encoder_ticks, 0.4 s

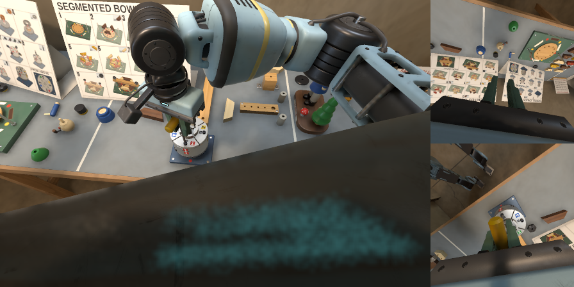R joints 94 15 -79 107 85 -101 132, 370 -5 180, -1 0 -100, 64 77 -1, 18. L joints 146 77 -118 122 81 -72 25, 467 380 315, 58 -1 -82, 30 94 19, 21. Torso joints 495. Base. Head -15 60. Camera 108 -17 543, 48 -13 -87, -26 -97 0
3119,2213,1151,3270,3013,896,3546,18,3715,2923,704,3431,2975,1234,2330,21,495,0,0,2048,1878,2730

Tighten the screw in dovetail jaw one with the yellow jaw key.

3132,2219,1136,3276,3021,912,2967,0,3714,2923,704,3431,2975,1234,2330,21,495,0,0,2048,1878,2730
